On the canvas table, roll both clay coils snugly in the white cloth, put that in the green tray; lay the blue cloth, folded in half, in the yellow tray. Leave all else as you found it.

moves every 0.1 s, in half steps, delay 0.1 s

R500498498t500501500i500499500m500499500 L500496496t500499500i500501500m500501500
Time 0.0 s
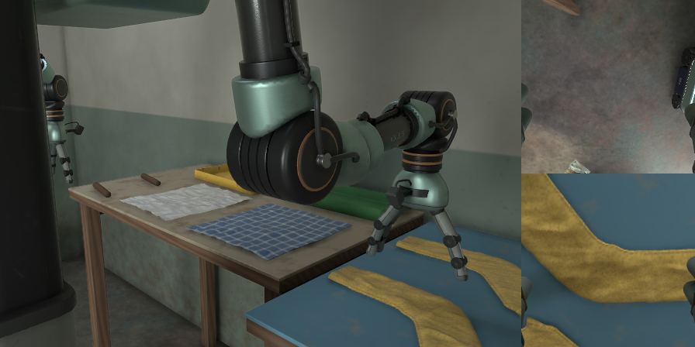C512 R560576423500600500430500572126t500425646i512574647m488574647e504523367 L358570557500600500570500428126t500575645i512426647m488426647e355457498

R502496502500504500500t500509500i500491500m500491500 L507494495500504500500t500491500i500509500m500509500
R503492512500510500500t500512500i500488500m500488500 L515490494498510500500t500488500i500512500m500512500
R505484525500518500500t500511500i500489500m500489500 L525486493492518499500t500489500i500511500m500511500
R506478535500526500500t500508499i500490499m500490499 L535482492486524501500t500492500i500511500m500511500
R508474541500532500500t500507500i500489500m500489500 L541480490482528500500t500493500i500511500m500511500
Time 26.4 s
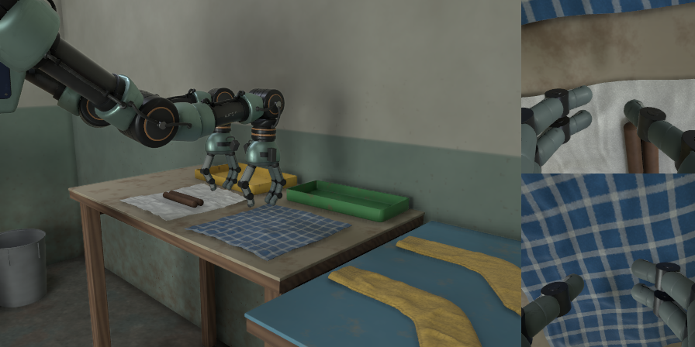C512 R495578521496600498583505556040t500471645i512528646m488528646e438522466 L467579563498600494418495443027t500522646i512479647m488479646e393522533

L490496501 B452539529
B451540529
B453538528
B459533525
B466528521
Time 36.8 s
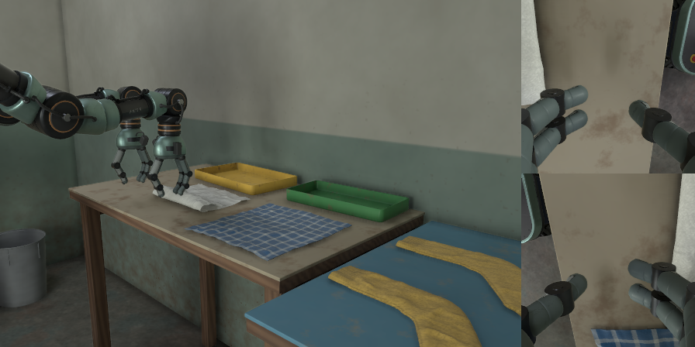C512 R437578544497600497573504568035t500473645i512525647m488525646e391520481 L403578581500600494427496432035t500526645i512475647m488475647e336522541

B502500500
B510500500
B521500500
B531500500
B540500500
B548500500
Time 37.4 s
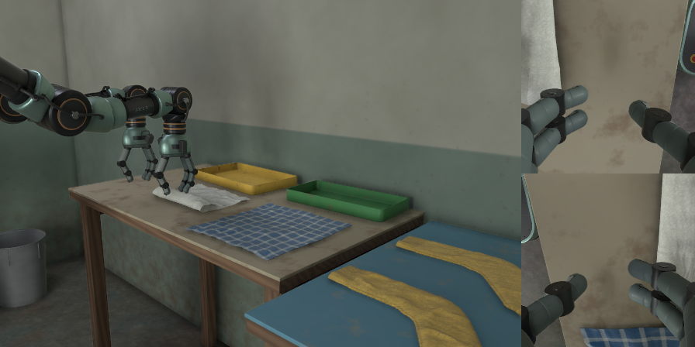C512 R442578549497600497573504568035t500473645i512525647m488525646e397520487 L408578586500600494426496432035t500526645i512475647m488475647e341521546

B553500500
B556500500
R498498498 B554500500
B552500500
B549500500
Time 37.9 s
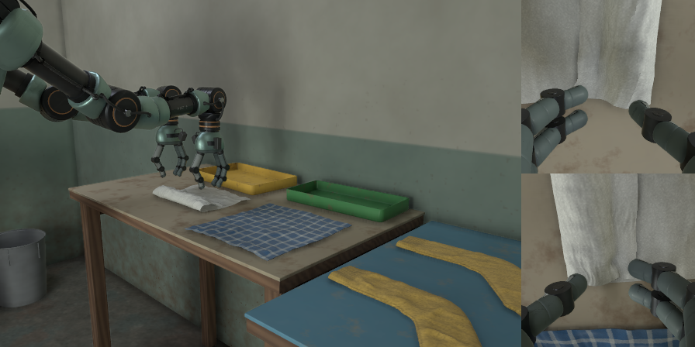C512 R463578568497600497573504568035t500473645i512525647m488525646e417520505 L429578605500600494427495432035t500526645i512475647m488475647e361522564

B542500500
B535500500
B525500500
B515500500
hold
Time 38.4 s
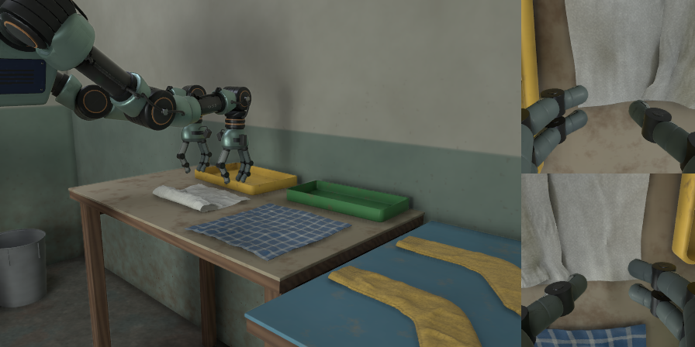C512 R479578582497600497573504568035t500473645i512525647m488525646e432521519 L444578619500600494427495432035t500526645i512475647m488475647e377522578

hold
hold
hold
hold
hold
